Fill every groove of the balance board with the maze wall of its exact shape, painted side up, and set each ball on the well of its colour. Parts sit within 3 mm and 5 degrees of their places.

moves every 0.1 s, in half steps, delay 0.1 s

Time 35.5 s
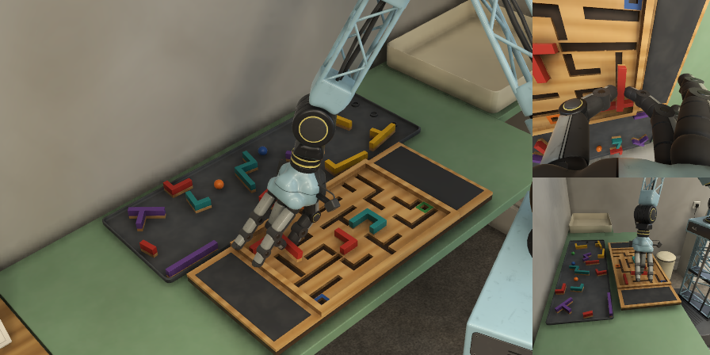C537 R490784563476596488425474439008t500482676i530601674m500514678r470606672e570620573

hold
R500504497499500499500
R501500501
hold
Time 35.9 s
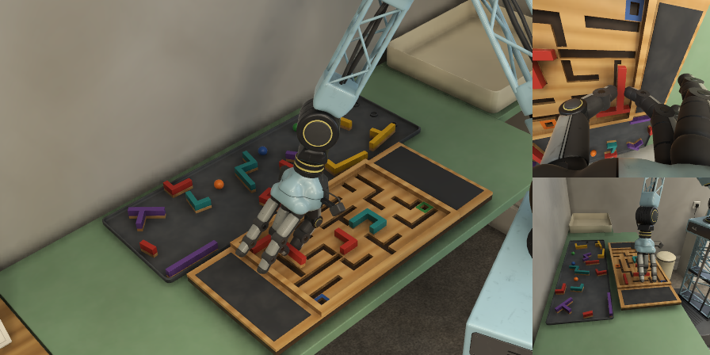C537 R491785562475596487428473437008t500482676i530601674m500514678r470606672e571622575

hold
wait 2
R499510499
R497520500501500499500
R494524500
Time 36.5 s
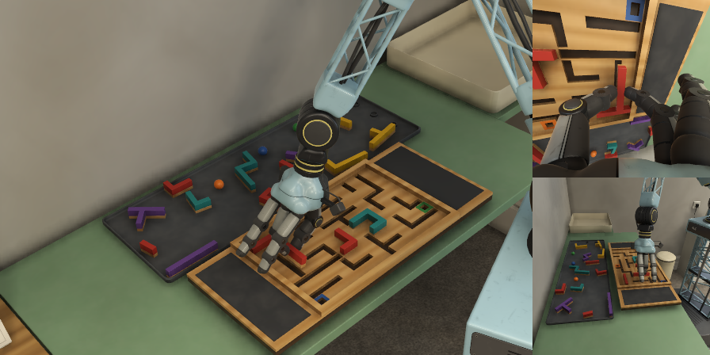C537 R491786562476596486428473437008t500482676i530601674m500514678r470606672e570622575

R494518500
R499514501501500501500
R500512500
R504508496
